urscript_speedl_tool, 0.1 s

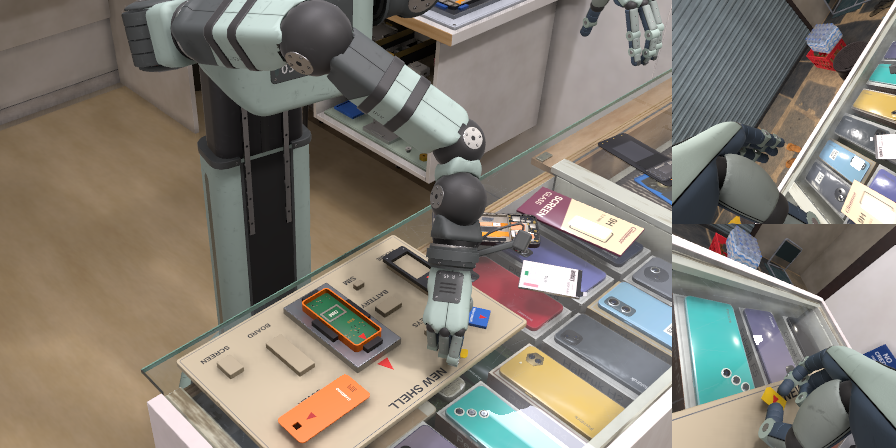R 155 800 771, 7 100 -3, -26 -1 -96, 4, tips 15 26 90, 16 50 92, 5 37 55, -8 35 50. L 373 501 1059, 0 100 0, -50 0 87, 81, tips 13 10 103, 18 -89 104, 3 -89 105, -11 -90 102. Base. Camera 818, 0 61 80, 100 0 0

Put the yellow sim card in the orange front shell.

speedl(in_tool([-0.010, 0.002, -0.042, 0.08, 0.00, -0.96]), a=5) # right
rq_move(255) # right
set_thumb([0.000, 0.000, 0.000]) # right
set_index([0.000, 0.000, 0.000]) # right
set_middle([0.000, 0.000, 0.000]) # right
set_ring([0.000, 0.000, 0.000]) # right
speedl(in_tool([-0.003, -0.001, 0.001, 0.00, 0.00, 0.00]), a=5) # left
rq_move(0) # left
set_thumb([0.000, 0.000, 0.000]) # left
set_index([0.000, 0.000, 0.000]) # left
set_middle([0.000, 0.000, 0.000]) # left
set_ring([0.000, 0.000, 0.000]) # left
set_base([0.000, 0.000, 0.00])
